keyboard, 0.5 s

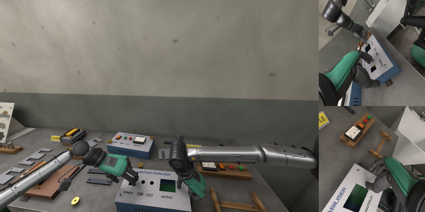R 103 464 269, -27 96 13, 95 28 -10, 34, tips 16 20 124, 23 72 125, 6 66 123, -10 41 66, -21 39 60. L -146 456 294, 22 97 15, -97 19 16, 66, tips 15 -6 125, 24 -87 125, 6 -87 125, -10 -40 66, -22 -40 58. Base. Camera 543, 0 38 93, 100 1 0

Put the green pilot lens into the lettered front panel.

R> d14 r38 w4 i1 q12 l2 z4 index 0 1 -1 middle 1 0 -1 L> a4 r25 k1 q2 little 1 1 1
